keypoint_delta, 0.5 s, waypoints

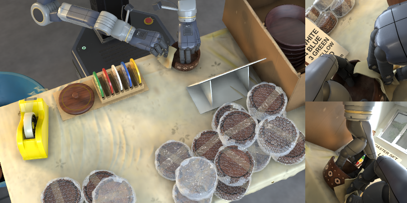R 21 1377 1012, 58 80 -18, 73 -60 -31, 0, tips 16 34 125, 22 45 124, 7 45 125, -10 43 55, -22 42 50. L 84 1382 1007, 0 100 0, -6 0 100, 42, tips 17 -22 125, 20 -87 125, 3 -71 125, -10 -37 59, -21 -37 55. Camera 1408, -2 86 51, 100 2 0

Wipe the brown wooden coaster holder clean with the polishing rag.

R488496500500500502501500502t503534483i496486493m497486490r500500500l500500500 L500503502534500523466501479t493519498i503493499m502490502r500500501l501500500
